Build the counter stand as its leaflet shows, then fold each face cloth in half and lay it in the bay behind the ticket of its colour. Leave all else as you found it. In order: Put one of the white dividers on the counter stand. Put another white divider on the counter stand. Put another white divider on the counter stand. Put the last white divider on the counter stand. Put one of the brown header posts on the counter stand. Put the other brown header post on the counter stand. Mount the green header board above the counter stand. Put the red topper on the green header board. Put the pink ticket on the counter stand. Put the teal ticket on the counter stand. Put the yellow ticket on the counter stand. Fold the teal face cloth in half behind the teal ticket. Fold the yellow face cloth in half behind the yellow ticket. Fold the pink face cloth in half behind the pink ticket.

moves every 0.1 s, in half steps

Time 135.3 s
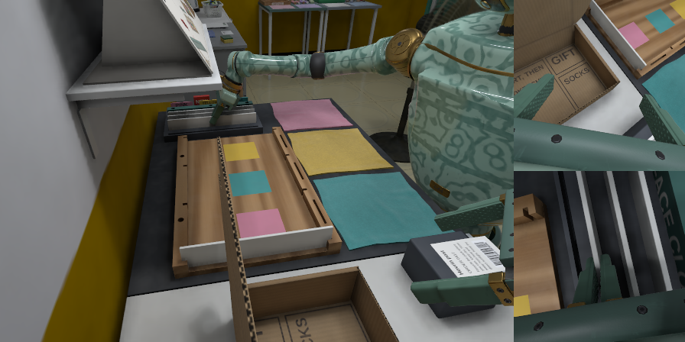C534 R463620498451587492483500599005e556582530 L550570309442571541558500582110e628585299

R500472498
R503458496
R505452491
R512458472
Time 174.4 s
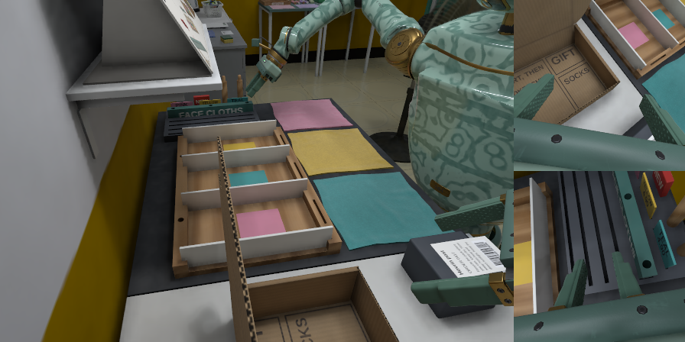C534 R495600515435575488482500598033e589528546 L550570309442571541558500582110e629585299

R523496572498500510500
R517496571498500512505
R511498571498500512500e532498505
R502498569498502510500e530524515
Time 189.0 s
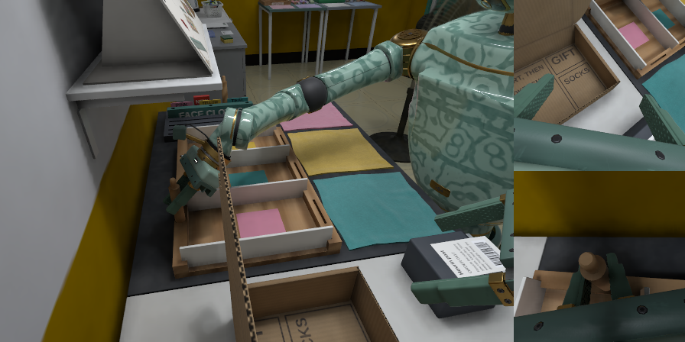C534 R454610376433567469458500591021e536578450 L550570309442571541558500582110e629585299

hold
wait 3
R500500500
R500502500
R502502500
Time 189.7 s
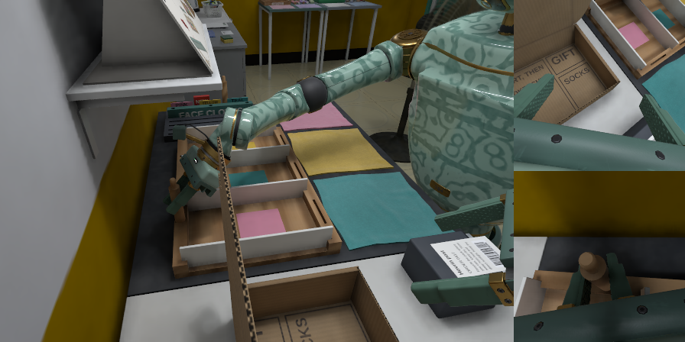C534 R454610376433567469458501591021e536577450 L550570309442571541558500582110e629585299

R502502502
R500502502
R500504502
R500506500
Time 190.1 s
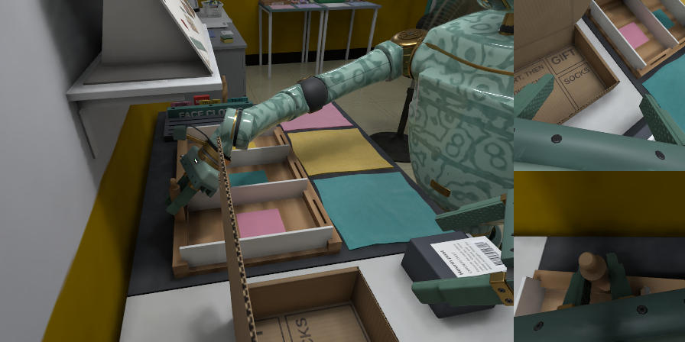C534 R454610376433567469458500591021e536578450 L550570309442571541558500582110e629585299

hold
R500508500
R500510502
R500512502
hold
R500514500
R500516500
R500518502
R500520502
hold
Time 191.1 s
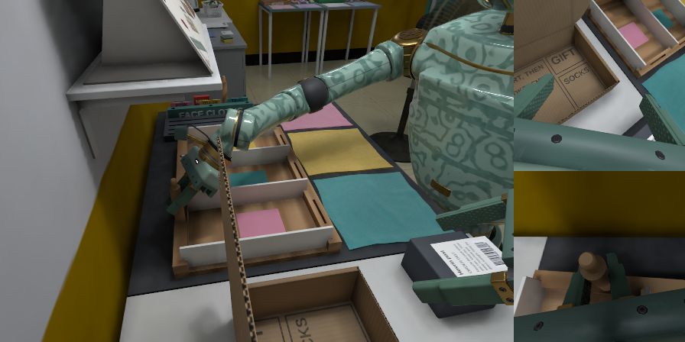C534 R454610376432566468458500591021e536578450 L550570309442570541558500582110e629585299

R500522502
R500524500
R498502500500500500500
R498502500500500498500
hold
L502498500
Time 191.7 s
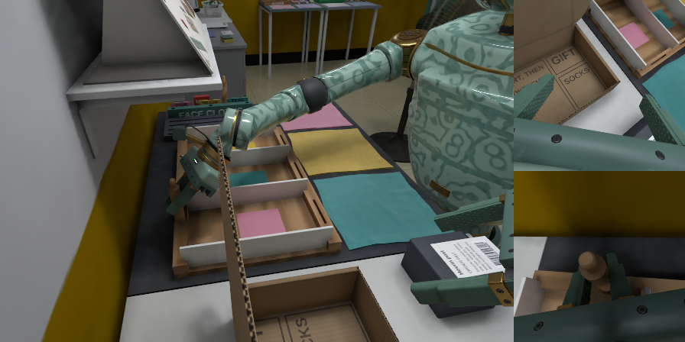C534 R454610376432567468458501591021e536578450 L550570309442571541558500582110e629585299

hold
hold
R500500500
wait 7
R500498500500500500519
hold
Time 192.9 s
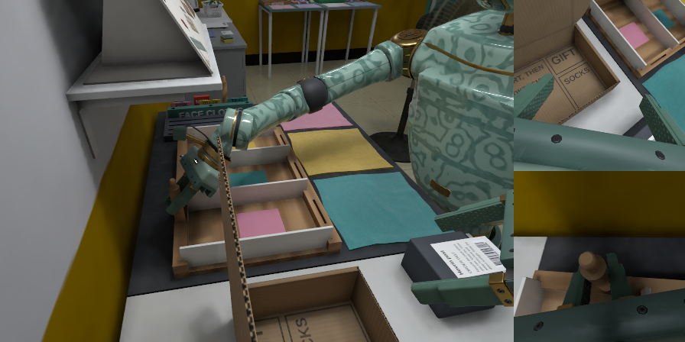C534 R454610376433567469458500591022e536578449 L550570309442571541558500582110e629585299

hold
hold
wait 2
R511490506
R521480511
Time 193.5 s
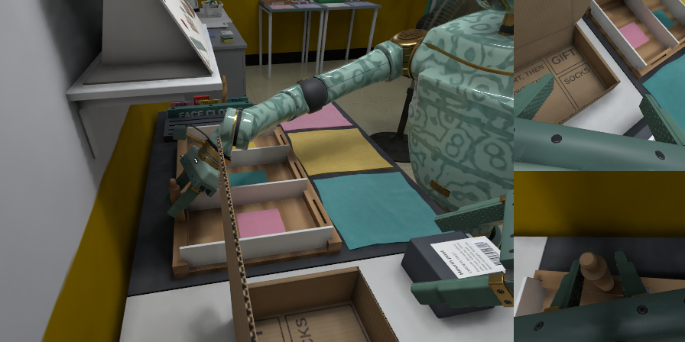C534 R454609376433567469458500591040e536578451 L550570309442571541558500582110e629585299

R530470517
R541462521
R548460528
R551464534500502498500
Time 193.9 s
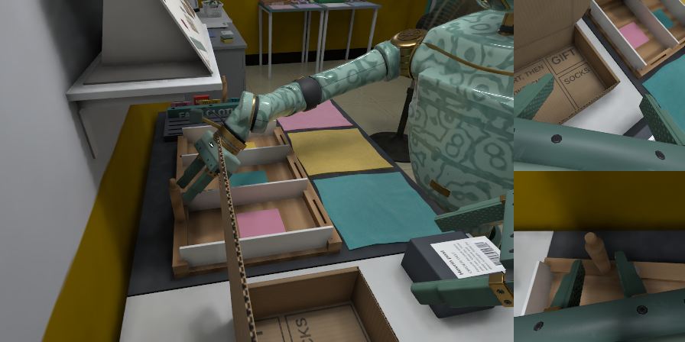C534 R463602381432566468458500591040e534581460 L550570309442571541558500582110e629585299

R552470544502504498500
R550476554502506498500e495508556
R544484557500506500500
R538492558500506498500
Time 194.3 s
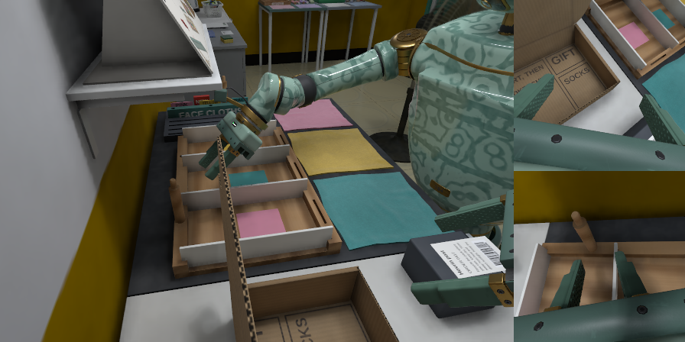C534 R474597392431566471461500592040e533583472 L550570309442570541558500582110e629585299

R532498557500506498500
R528500557
R525500561502504498500
R524500564502504498500
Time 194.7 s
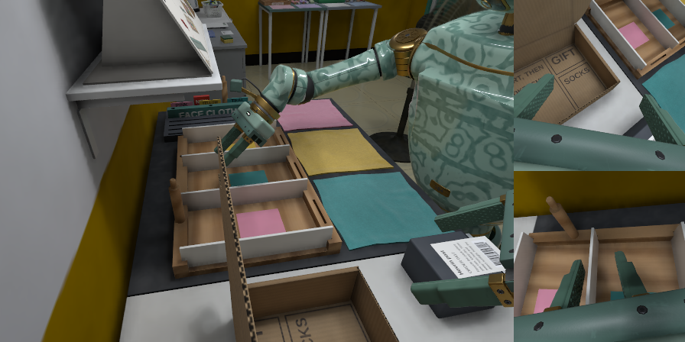C534 R480596404431567473464500593040e535586484 L550570309442571541558500582110e629585299

R520500566500504500500
R520500568
R518500569500504498500
R515500571
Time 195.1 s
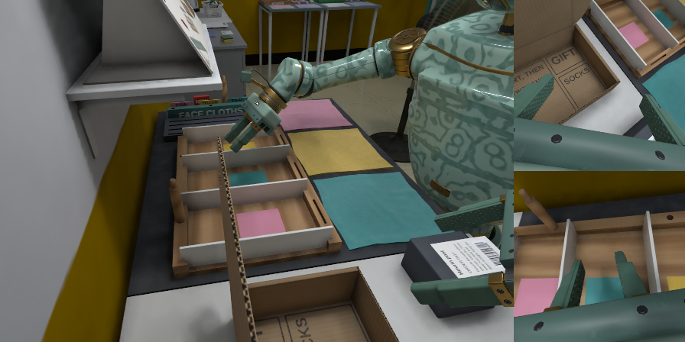C534 R485596419430567475467500594040e538586498 L550570309442571541558500582110e629585299

R515502573500504500500
R513500575500504500500
R510500576502504498500e529474573
R510500578
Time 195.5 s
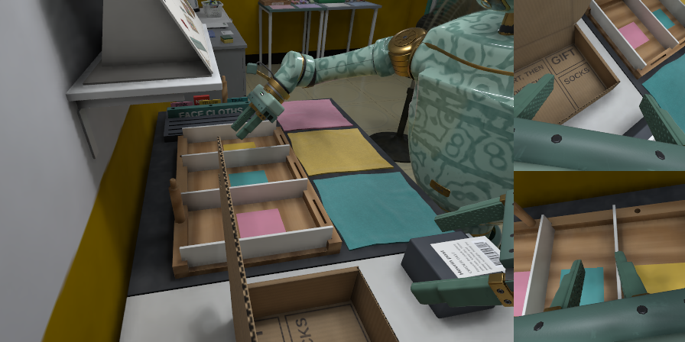C534 R487596435429567477469500595040e544582514 L550570309442571541558500582110e629585299

R508500578500504500500
R506502578
R504502580500504500500
R504500582
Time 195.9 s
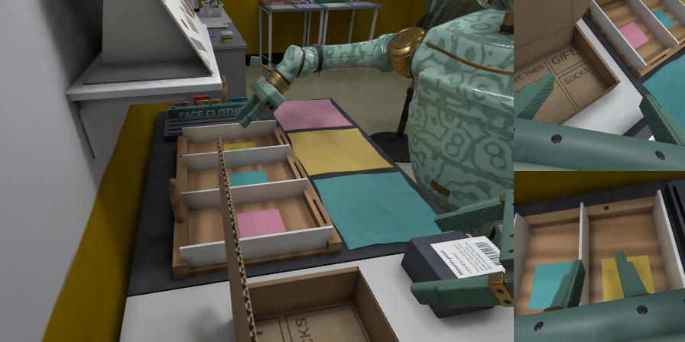C534 R489597453429567479472500596040e554574531 L550570309442571541558500582110e629585299

R504500582500504498500
R502500581
R500500581500504500500
R499502583
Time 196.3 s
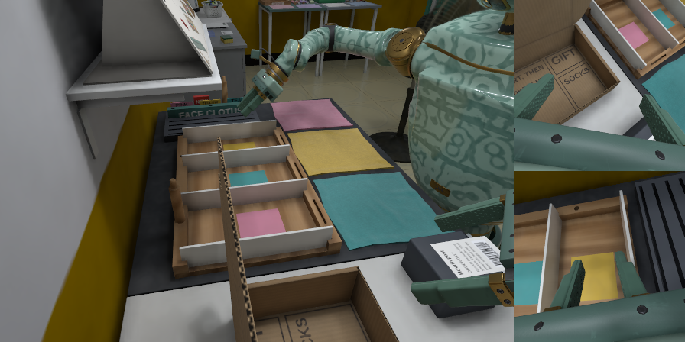C534 R489597471428567481474500597040e567560543 L550570309442571541558500582110e629585299

R497502583500502500500
R497500583500504500500
R495500582e550446514
R493502582500504498500
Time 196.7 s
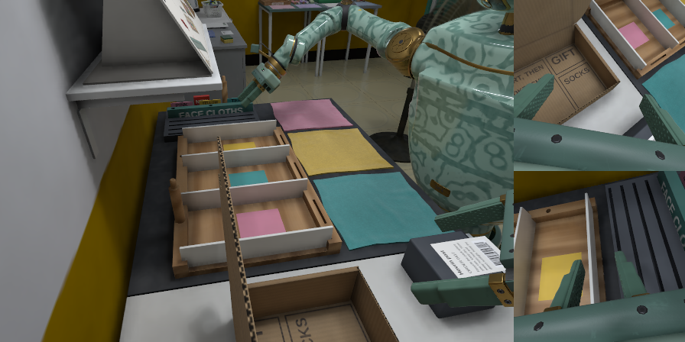C534 R489597489428567482476500597040e579544548 L550570309442570541558500582110e629585299

R492502580
R492502580500504500500
R492502580
R492502580500504500500
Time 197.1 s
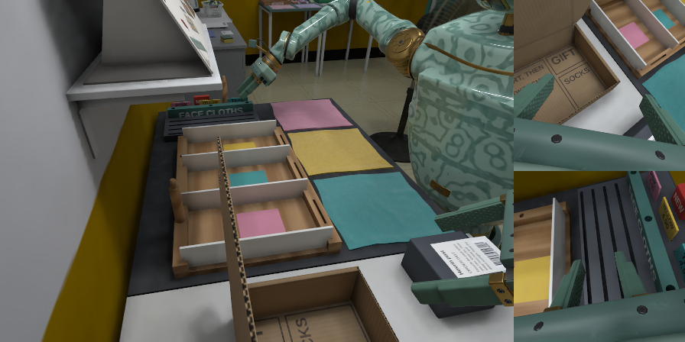C534 R487598507428567484479500598040e586536548 L550570309442571541558500582110e629585299

R490502577
R488502575500504500500
R486502575e504492499
R487502573502504500500
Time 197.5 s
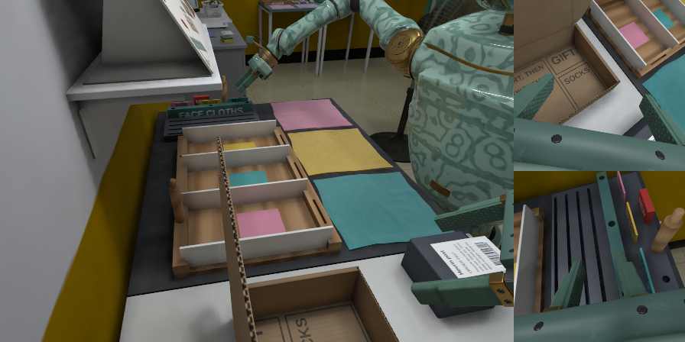C534 R484599524427567486481501598040e588532547 L550570309442571541558500582110e629585299

R485504573
R485504571
R484508566
R485510560
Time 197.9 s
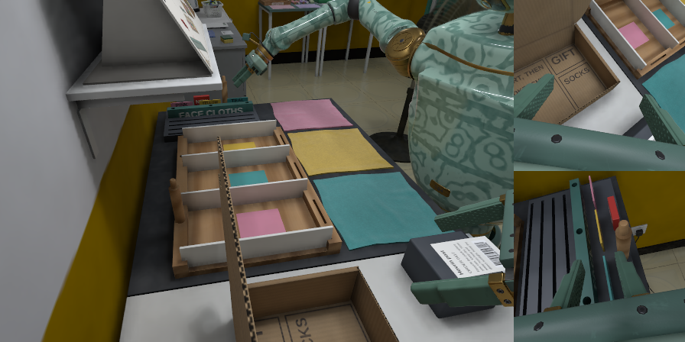C534 R481600539427567487482500598040e589539549 L550570309442571541558500582110e629585299

R487508547
R491504531
R495502517
hold
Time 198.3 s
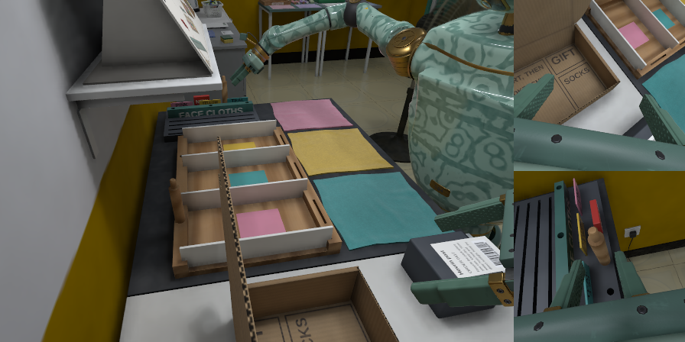C534 R478602547427567487482500598040e588544550 L550570309442571541558500582110e629585299

hold
hold
R496504499
R488510498
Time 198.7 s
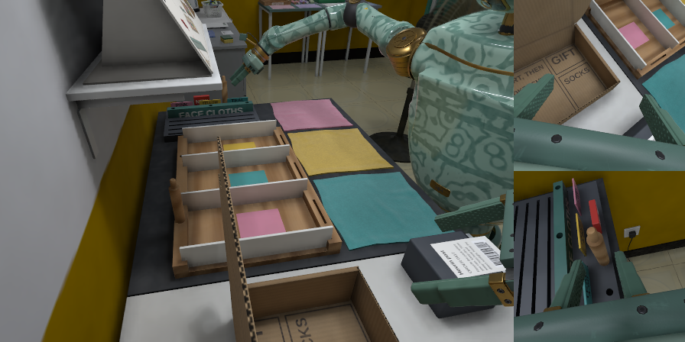C534 R478602547427567487482500598040e587544550 L550570309442571541558500582110e629585299

R481516495
R477520494
R472524496
R471526493500502502500
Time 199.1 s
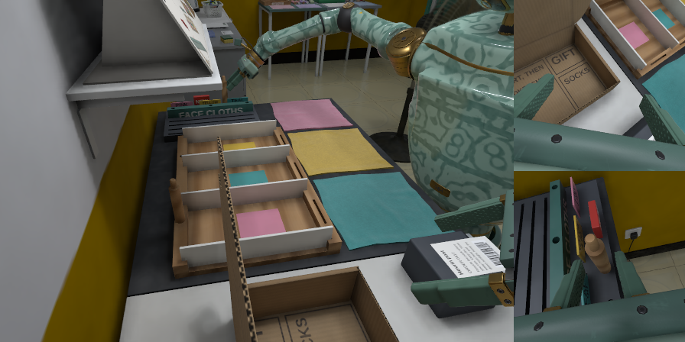C534 R472607546427567487482500598040e582548549 L550570309442571541558500582110e629585299

R471524493
R475520494
R481516495
R486512498
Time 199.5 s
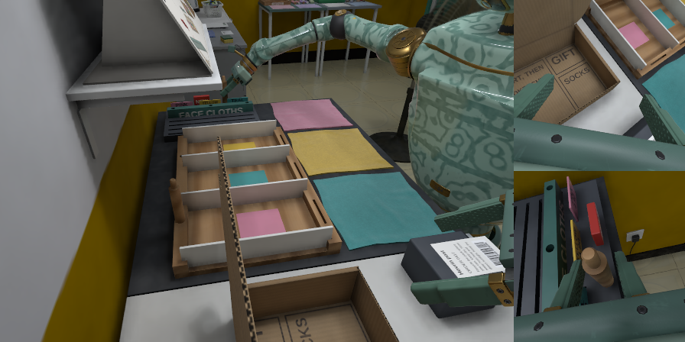C534 R467612545427567487483500599040e576553547 L550570309442571541558500582110e629585299

hold
R500500500
R500498500500500500460
hold
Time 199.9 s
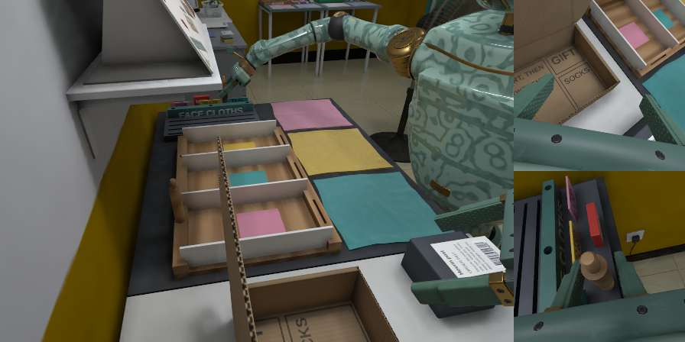C534 R466612545427567488483500599025e575554547 L550570309442571541558500582110e629585299

hold
R502500500
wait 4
R502496500
R502492500
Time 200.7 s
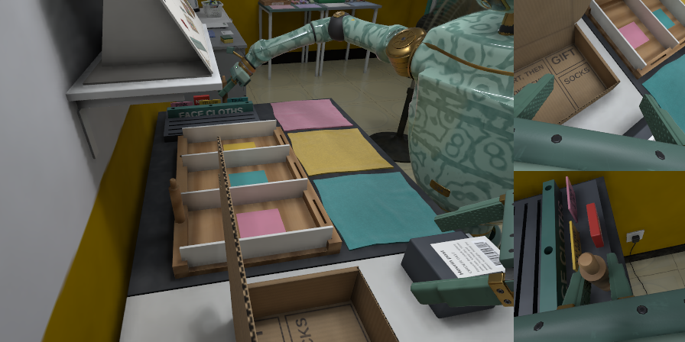C534 R466612545427567488483500599021e575554547 L550570309442571541558500582110e629585299

R500486500
R500482500
R500478500
R500476500
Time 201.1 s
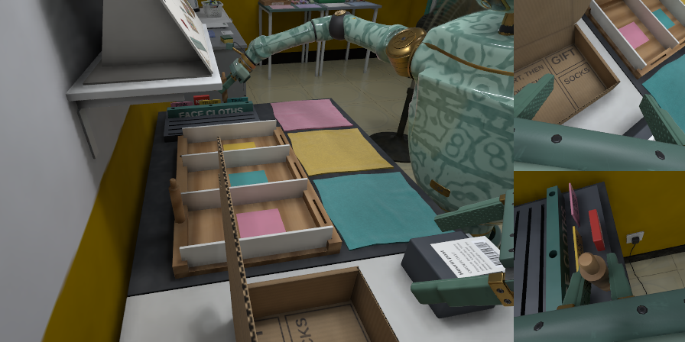C534 R466608544427567488483500599021e576553547 L550570309442571541558500582110e629585299

R502472500
R502468500
R500464500
R500464500
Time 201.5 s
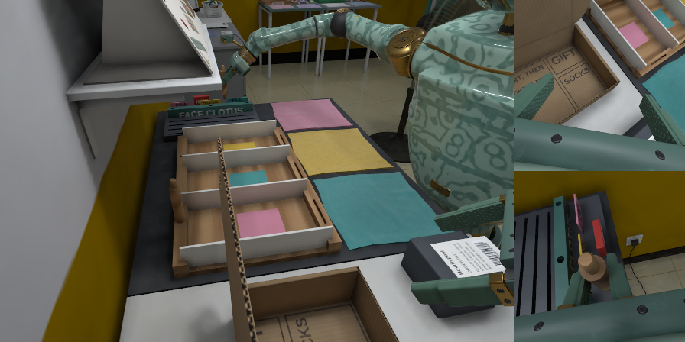C534 R466601544427567488483500599021e577551548 L550570309442571541558500582110e629585299

R500466500
R500470498
R502476488
R500482476
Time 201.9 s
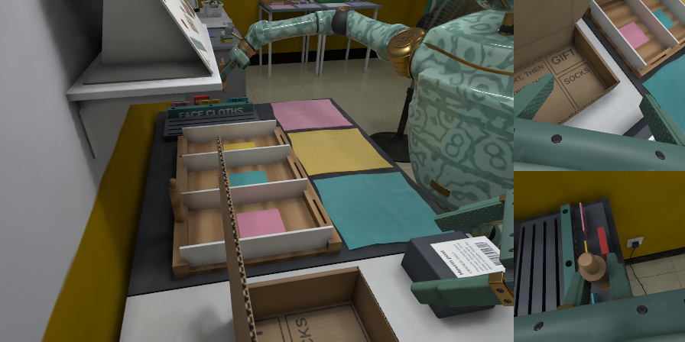C534 R466596543427567488483500599021e578550548 L550570309442571541558500582110e629585299

R498484459
R497482443
R496486433
R497494429
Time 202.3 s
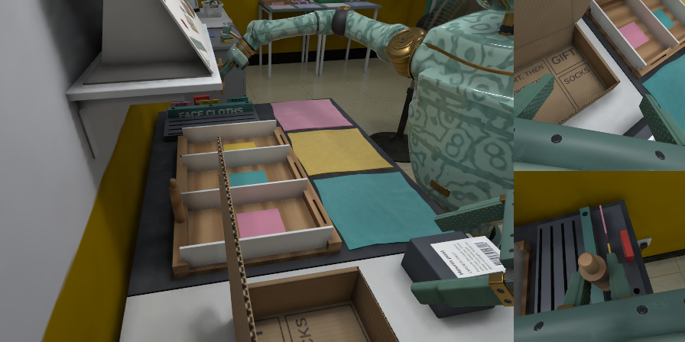C534 R465593530427567488483500599021e577550547 L550570309442571541558500582110e629585299

R497498425
R500500423
R500500423
R500498421
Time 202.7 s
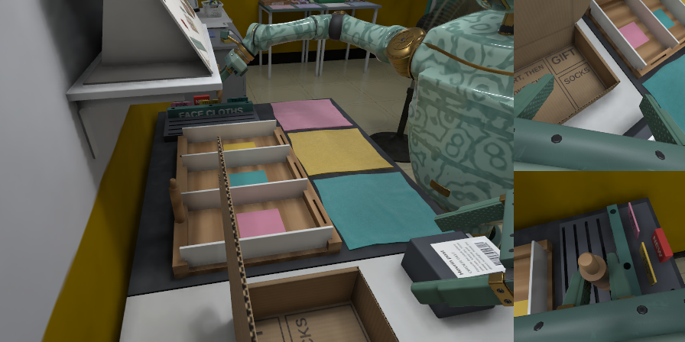C534 R464593512427567488483500599021e573553546 L550570309442571541558500582110e629585299

R500498419
R500498419
R500500419
R500500419
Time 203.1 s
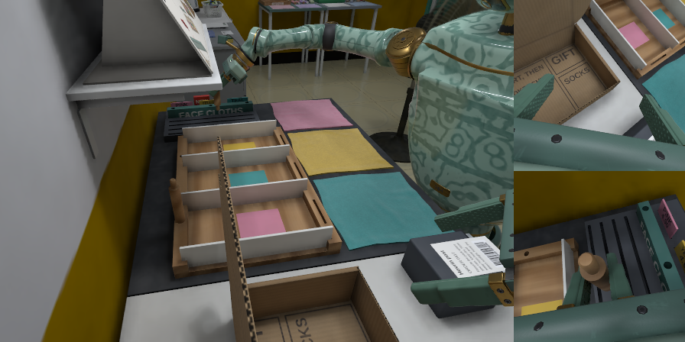C534 R464593494427567488483500599021e565561542 L550570309442571541558500582110e629585299

R498498421
R496498422e459532465
R493498424e457526461
R493498426
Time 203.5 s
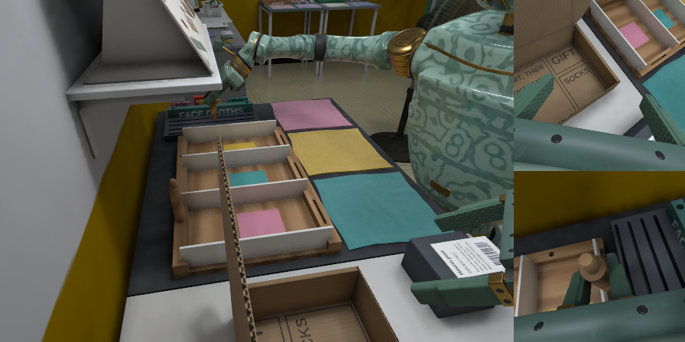C534 R462593477427567488483500599021e556568534 L550570309442571541558500582110e629585299

R491500428
R489500429
R484500433
R482500434
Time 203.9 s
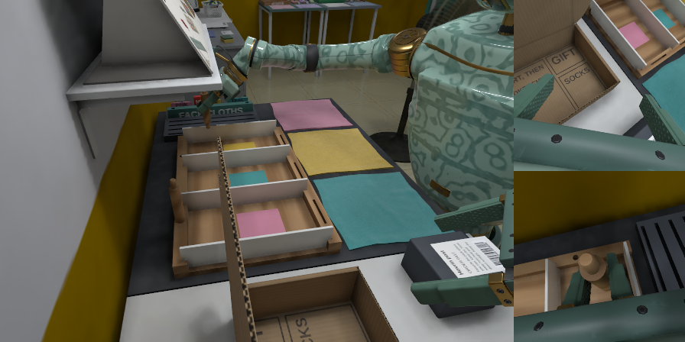C534 R459593462427567488483500599021e547574523 L550570309442571541558500582110e629585299

R479502438
R473504441500500502500
R466518442
R462530446
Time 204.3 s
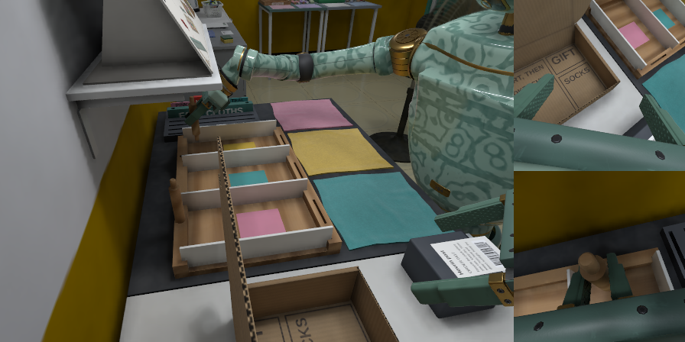C534 R452597448427567488483500599021e539578509 L550570309442571541558500582110e629585299

R458534459
R455530477
R463524490
R474518498
